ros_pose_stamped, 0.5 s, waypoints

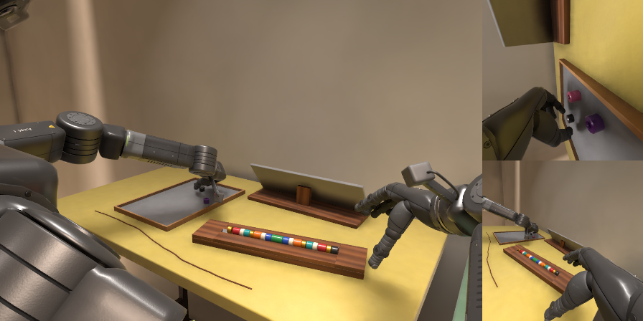R 545 -293 134, 1 58 -81, 81 47 35, 96, tips 15 -12 123, 21 106 124, 4 106 125, -13 107 122, -28 104 102. L 767 297 28, 14 78 -61, -99 17 0, 17, tips 15 -24 124, 15 -69 126, 6 -43 74, -10 -40 66, -21 -39 59. Base. Camera -7 -450 407, 76 59 -27, 61 -79 0
right_pose: {position: {x: 0.5454, y: -0.2926, z: 0.1342}, orientation: {x: -0.434, y: -0.848, z: -0.273, w: 0.135}}
right_gripper: {position: 0.0960}
right_thumb: {thumb_x: 0.0150, thumb_y: -0.0121, thumb_z: 0.1231}
right_index: {index_x: 0.0211, index_y: 0.1057, index_z: 0.1242}
right_middle: {middle_x: 0.0040, middle_y: 0.1063, middle_z: 0.1253}
right_ring: {ring_x: -0.0125, ring_y: 0.1067, ring_z: 0.1216}
right_little: {little_x: -0.0281, little_y: 0.1044, little_z: 0.1022}
left_pose: {position: {x: 0.7669, y: 0.2966, z: 0.0276}, orientation: {x: -0.577, y: 0.686, z: 0.285, w: 0.340}}
left_gripper: {position: 0.0173}
left_thumb: {thumb_x: 0.0148, thumb_y: -0.0236, thumb_z: 0.1244}
left_index: {index_x: 0.0151, index_y: -0.0686, index_z: 0.1255}
left_middle: {middle_x: 0.0063, middle_y: -0.0432, middle_z: 0.0737}
left_ring: {ring_x: -0.0102, ring_y: -0.0404, ring_z: 0.0661}
left_little: {little_x: -0.0213, little_y: -0.0390, little_z: 0.0595}
base: {forward: 0.0000, left: 0.0000, turn_left: 0.000}

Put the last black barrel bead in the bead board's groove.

right_pose: {position: {x: 0.5455, y: -0.2926, z: 0.1341}, orientation: {x: -0.435, y: -0.848, z: -0.273, w: 0.136}}
left_pose: {position: {x: 0.7677, y: 0.2964, z: 0.0163}, orientation: {x: -0.577, y: 0.686, z: 0.285, w: 0.340}}
left_gripper: {position: 0.0036}
left_thumb: {thumb_x: 0.0148, thumb_y: -0.0319, thumb_z: 0.1244}
left_index: {index_x: 0.0162, index_y: -0.0560, index_z: 0.1258}
left_middle: {middle_x: 0.0062, middle_y: -0.0433, middle_z: 0.0737}
left_ring: {ring_x: -0.0103, ring_y: -0.0405, ring_z: 0.0655}
left_little: {little_x: -0.0209, little_y: -0.0389, little_z: 0.0594}
base: {forward: 0.0001, left: 0.0001, turn_left: 0.000}
